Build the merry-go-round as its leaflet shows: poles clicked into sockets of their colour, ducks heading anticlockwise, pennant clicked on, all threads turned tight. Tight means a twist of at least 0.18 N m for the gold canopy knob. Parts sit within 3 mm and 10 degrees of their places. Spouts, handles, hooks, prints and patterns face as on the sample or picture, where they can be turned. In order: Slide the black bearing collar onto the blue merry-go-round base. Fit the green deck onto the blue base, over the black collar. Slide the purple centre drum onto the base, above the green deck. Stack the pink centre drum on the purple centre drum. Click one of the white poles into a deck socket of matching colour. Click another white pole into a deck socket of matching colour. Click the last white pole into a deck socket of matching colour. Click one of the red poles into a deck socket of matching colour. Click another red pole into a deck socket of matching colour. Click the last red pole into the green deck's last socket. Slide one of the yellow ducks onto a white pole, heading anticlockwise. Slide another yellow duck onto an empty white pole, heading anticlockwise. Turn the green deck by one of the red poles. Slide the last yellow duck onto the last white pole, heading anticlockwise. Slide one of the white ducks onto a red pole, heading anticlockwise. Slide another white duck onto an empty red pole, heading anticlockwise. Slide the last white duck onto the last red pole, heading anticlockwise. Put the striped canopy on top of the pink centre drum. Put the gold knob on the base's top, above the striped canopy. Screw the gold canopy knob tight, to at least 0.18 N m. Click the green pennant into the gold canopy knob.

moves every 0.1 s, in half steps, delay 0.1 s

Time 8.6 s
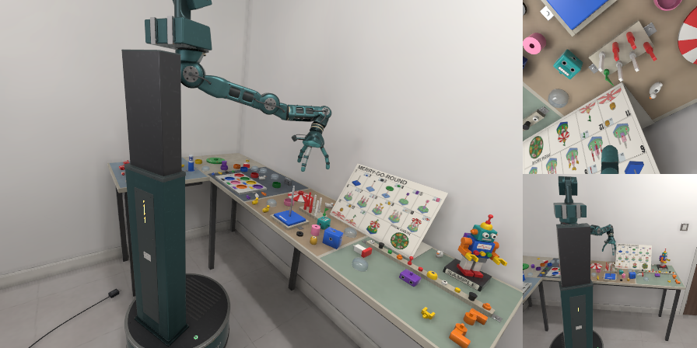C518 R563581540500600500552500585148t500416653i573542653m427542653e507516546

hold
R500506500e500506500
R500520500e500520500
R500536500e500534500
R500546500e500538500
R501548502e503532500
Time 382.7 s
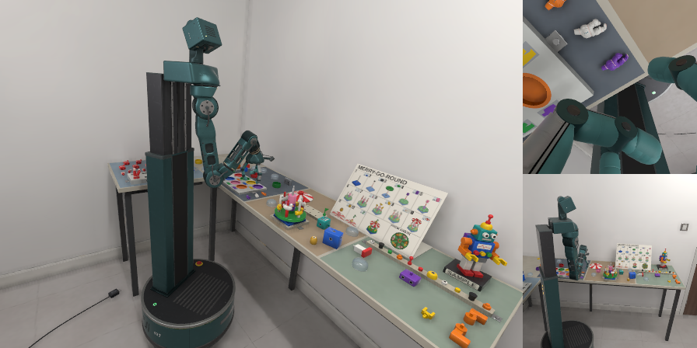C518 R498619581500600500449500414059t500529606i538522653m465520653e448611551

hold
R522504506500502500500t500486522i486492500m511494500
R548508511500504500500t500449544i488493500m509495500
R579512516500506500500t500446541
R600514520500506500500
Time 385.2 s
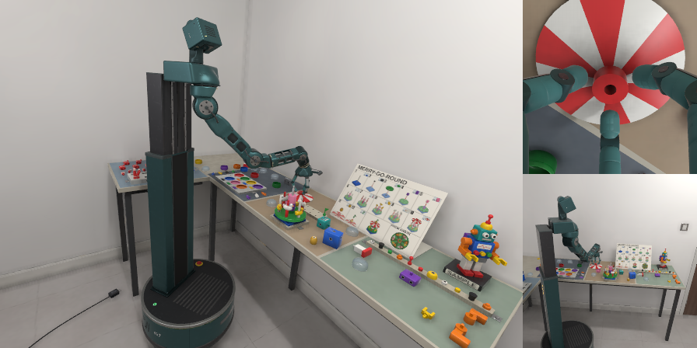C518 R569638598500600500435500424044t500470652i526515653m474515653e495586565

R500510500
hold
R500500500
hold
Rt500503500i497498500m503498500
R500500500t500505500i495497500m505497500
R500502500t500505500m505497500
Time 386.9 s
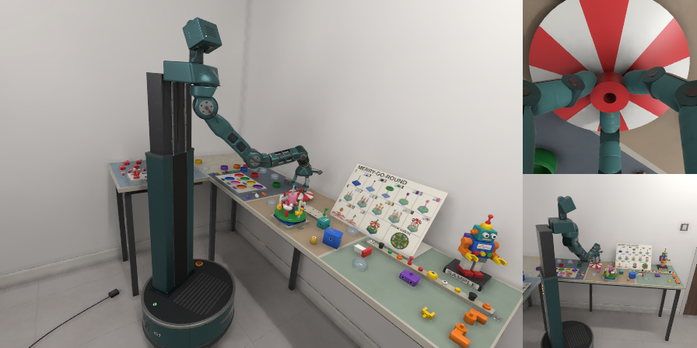C518 R569635598501600500435501424025t500479651i518511651m483510651e495586565

R477444449500510500500
R471460431500514500500
R467480424501514502500
R468492426499514503500
R473498442498512501500
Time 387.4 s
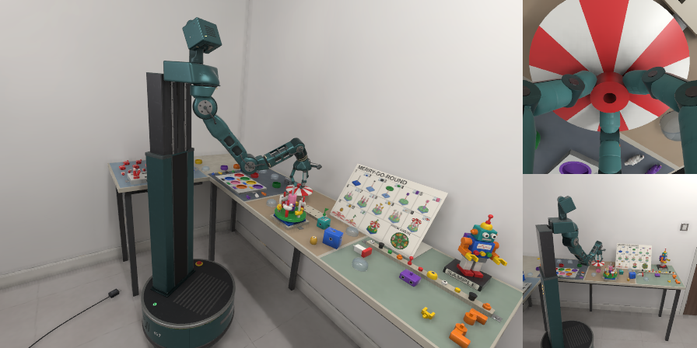C518 R562624582501600501427501432025t500479651i518511651m483510651e490592558

R482500462498508501500
R492500482
hold
R500500500
hold
hold
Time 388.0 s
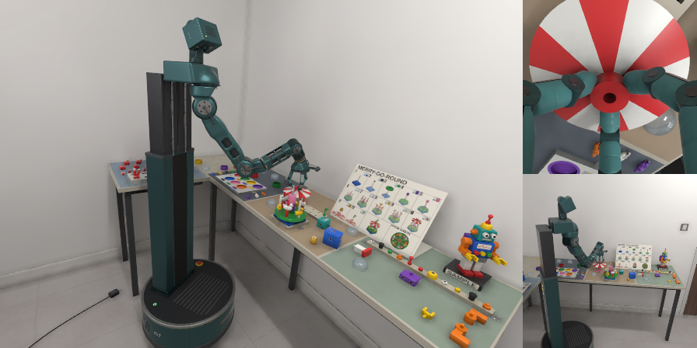C518 R559624574500600500424500435025t500479651i518511651m483510651e487595554

R500494500e500494500
R500482500i477485486e500484500
R500470500i477485486m523486486e500470500
R500460500i477485486m523486486e500460500
R500452500i477485486m523486486e502456499
R500446500i477485486m523486486e504456500
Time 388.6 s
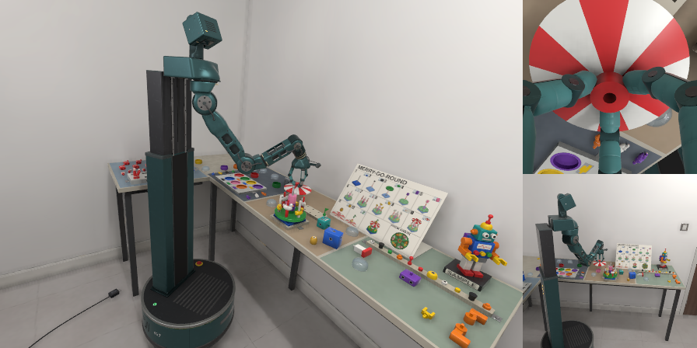C518 R559617574501600500424500435025t500479651i518511651m483510651e487589554

R500454500i477485486m523486486e502458499
R500458500i477485486m523486486e500460500
R500462500i477485486m523486486e497462499
R500460500i477485486m523486486e500460500
R500464500i477484486m523486486e497462499
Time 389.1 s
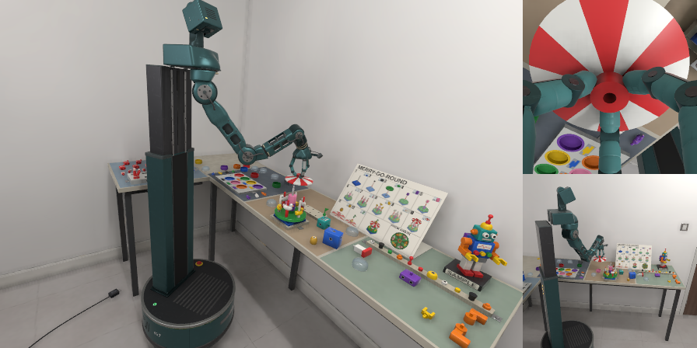C518 R559604574501600500424500435025t500479651i518511651m483510651e487576554

R500462500i477484486m523486486e497462499
R499460498i477484485m523486486e499460498
R500458500i477484485m523486486e499460498
R500460500i477484485m523486486e500460500
R498460501i477484485m523486486e500460500
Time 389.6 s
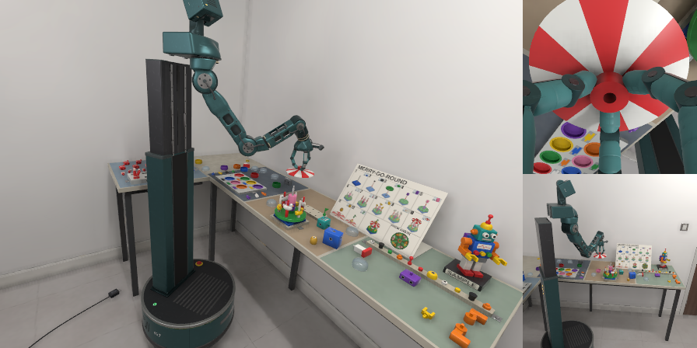C518 R559594574501600500424500435025t500479651i518510651m483510651e487567554

R500460500i477484485m523486486e497460499
R500458500i477484485m523486486e499460498
R500460500i477484485m523486486e500460500
R500466500i477484485m523486486e497462499
R500476500i477484485m522486486e495468499
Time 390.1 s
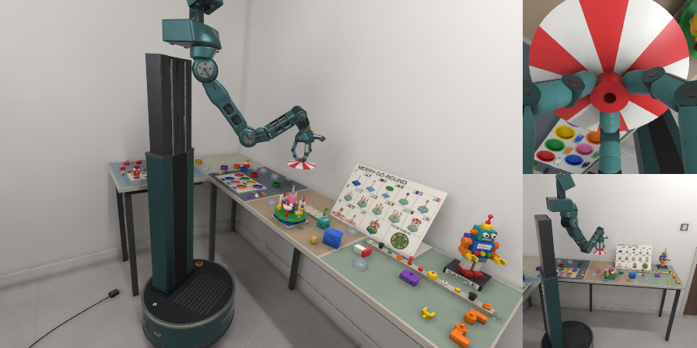C518 R559583574501600500424500435025t500479651i518510651m483510651e487556554

Ri477484485m522486486e495484499
Ri477484485m522486486
Ri477484485m522485486
Ri477484485m522485486
Ri477484485m522485486
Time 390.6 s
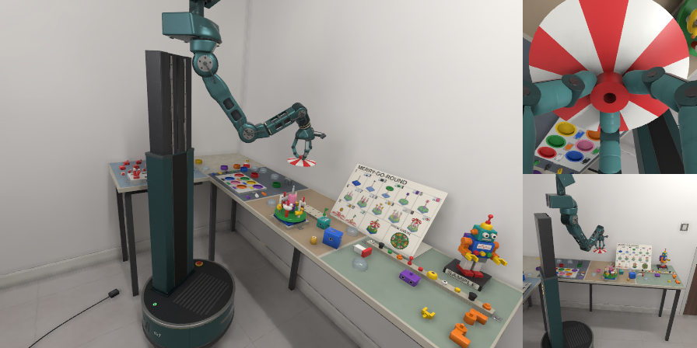C518 R559580574500600500424500435025t500479651i518510651m483510651e486552554

R499498498i477484485m522485486
R495500484500504500500i477483485m522485486
R491504464500510500500i478483485m522485486
R484510440500514500500i478483485m522485486
R478514418500520500500i478483485m522485486
R474516404500524500500i478483485m522485486
